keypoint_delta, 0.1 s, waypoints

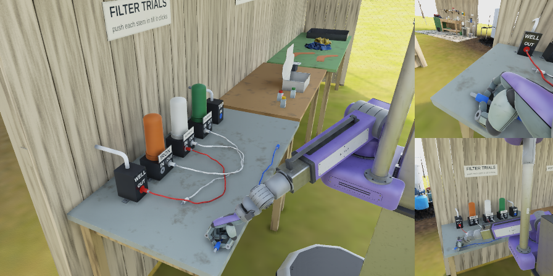R 30 841 747, -18 86 -48, -94 0 35, 0, tips 19 36 104, 19 60 103, 7 32 75, -8 28 68, -17 30 59. Base. Camera 837, 0 48 88, 100 1 0

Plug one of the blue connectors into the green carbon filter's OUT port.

R495484510506501500498501502t503527478i507473475m500500497r500500497l500500499 B500500500
